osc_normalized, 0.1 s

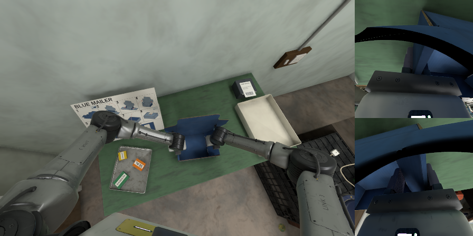R 423 -152 44, 1 -1 -100, 34 -94 1, 50. L 348 46 26, 0 0 -100, 36 -93 0, 9. Base. Head 13 69. Camera 215 13 882, 35 8 -93, 23 -97 0

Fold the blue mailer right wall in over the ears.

[0.006, -0.015, -0.022, -0.078, -0.026, 0.000, 0.01, 0.000, 0.000, 0.000, 0.000, 0.000, 0.000, 0.84, 0.000, 0.000, 0.000, 0.000, 0.000]
